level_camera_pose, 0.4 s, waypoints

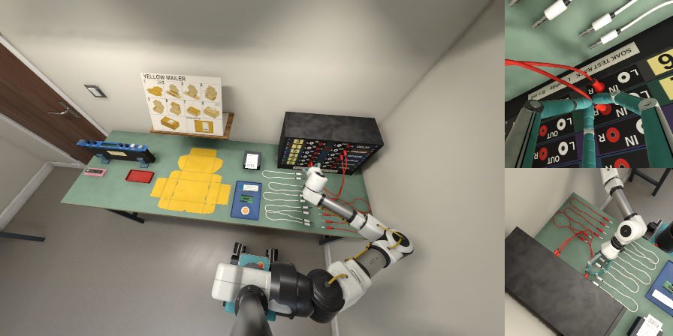R 375 913 532, 27 71 65, -44 -51 74, 0, tips 0 -2 198, 10 6 199, -4 2 201. Base. Camera 1861, 0 86 51, 100 0 0
R594728383527571565456449574000t500500500i500500500m500500500 B500500500

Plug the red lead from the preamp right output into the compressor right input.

R594728384520533592442428538014t500512496i487492495m519489490
